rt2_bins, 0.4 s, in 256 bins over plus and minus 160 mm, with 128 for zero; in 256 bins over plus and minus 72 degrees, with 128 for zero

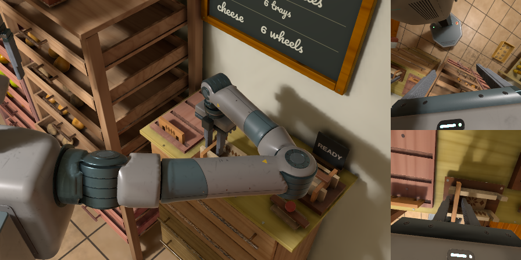R 454 -451 52, 0 0 -100, -61 -80 0, 36. L 342 118 407, 0 0 -100, 0 100 0, 128. Base. Camera -457 -509 1128, 67 9 -74, 13 -99 0

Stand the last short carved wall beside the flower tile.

0 132 136 167 128 128 140 183 128 128 128 128 128 128 0 128 128 128
